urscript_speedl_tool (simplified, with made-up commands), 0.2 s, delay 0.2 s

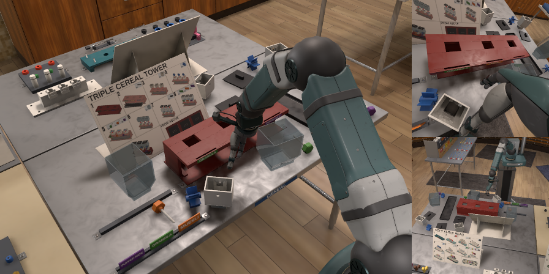R 51 851 861, -26 90 -36, 21 41 89, 96, tips 15 -11 124, 21 104 125, 4 104 125. Base. Camera 1811, -3 66 75, 100 4 0

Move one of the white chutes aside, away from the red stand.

speedl(in_tool([0.054, -0.084, 0.052, 0.04, -0.05, -0.11]), a=5)
rq_move(0)
set_thumb([0.000, 0.000, 0.000])
set_index([0.000, 0.000, 0.000])
set_middle([0.000, 0.000, 0.000])
set_base([0.000, 0.000, 0.00])
